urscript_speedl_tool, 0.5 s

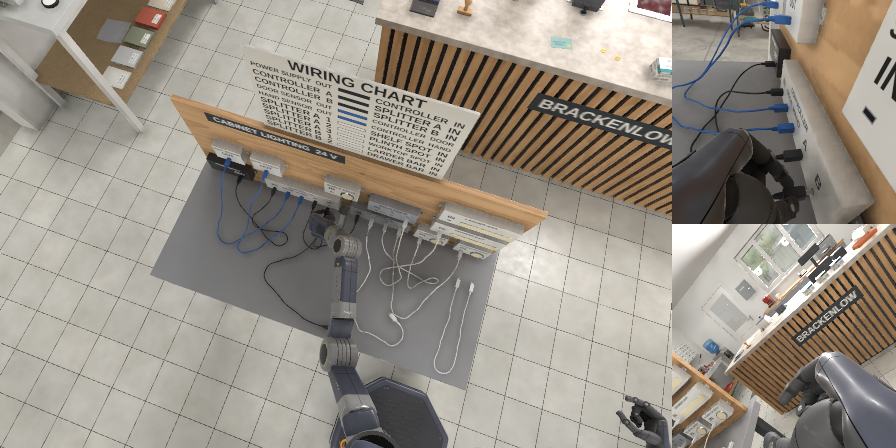R 799 1223 -126, -76 14 64, 64 0 77, 18, tips 15 23 124, 15 70 125, 6 43 74, -10 40 66, -22 39 60. L -30 1317 473, 21 76 62, 97 -9 -22, 1, tips 14 -36 124, 17 -58 126, 7 -45 62, -11 -43 56, -22 -42 51. Base. Camera 1402, 0 95 31, 100 0 0

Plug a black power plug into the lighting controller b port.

speedl(in_tool([0.000, -0.001, 0.000, 0.00, 0.00, 0.00]), a=5) # right
rq_move(207) # right
set_thumb([0.000, 0.000, 0.000]) # right
set_index([0.000, 0.000, 0.000]) # right
set_middle([0.000, 0.000, 0.000]) # right
set_ring([0.000, 0.000, 0.000]) # right
set_little([0.000, 0.000, 0.000]) # right
speedl(in_tool([0.009, 0.003, 0.010, 0.02, 0.01, -0.03]), a=5) # left
rq_move(255) # left
set_thumb([0.001, -0.011, -0.005]) # left
set_index([0.002, 0.011, -0.005]) # left
set_middle([0.000, 0.000, 0.002]) # left
set_ring([0.000, 0.000, 0.000]) # left
set_little([0.000, 0.000, 0.000]) # left
set_base([0.000, 0.000, 0.000])
